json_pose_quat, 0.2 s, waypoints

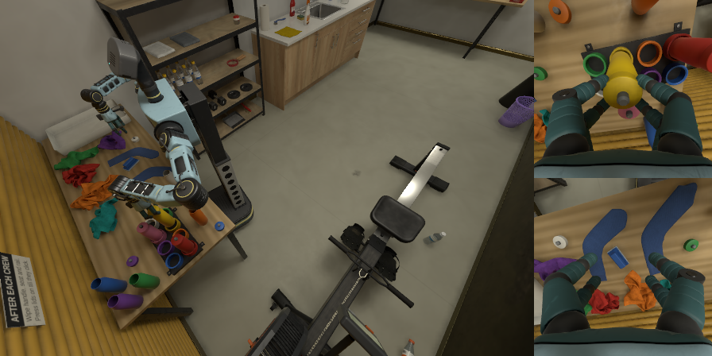R 328 -335 1102, 0 0 -100, 0 100 0, 66, tips 19 -41 131, 19 41 131, -19 41 131, -19 -42 131. L 319 300 1046, 0 1 -100, 0 100 1, 33, tips 20 24 130, 19 -25 131, -19 -25 130, -19 24 130. Base. Camera 32 942 1869, -27 -49 -83, -84 54 -5
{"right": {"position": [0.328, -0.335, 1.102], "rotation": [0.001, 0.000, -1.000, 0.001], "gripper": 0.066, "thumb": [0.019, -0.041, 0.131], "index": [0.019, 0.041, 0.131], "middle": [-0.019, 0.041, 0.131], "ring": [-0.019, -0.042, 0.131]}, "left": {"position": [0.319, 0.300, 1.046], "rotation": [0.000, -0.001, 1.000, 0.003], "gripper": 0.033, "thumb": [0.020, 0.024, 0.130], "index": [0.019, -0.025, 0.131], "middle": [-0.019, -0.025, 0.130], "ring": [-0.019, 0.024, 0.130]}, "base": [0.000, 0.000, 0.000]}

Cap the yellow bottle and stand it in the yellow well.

{"right": {"thumb": [0.019, -0.042, 0.131], "ring": [-0.019, -0.041, 0.131]}, "left": {"position": [0.320, 0.300, 1.036], "gripper": 0.018, "thumb": [0.019, -0.004, 0.118], "index": [0.019, 0.018, 0.107], "middle": [-0.019, 0.017, 0.107], "ring": [-0.019, -0.017, 0.106]}}
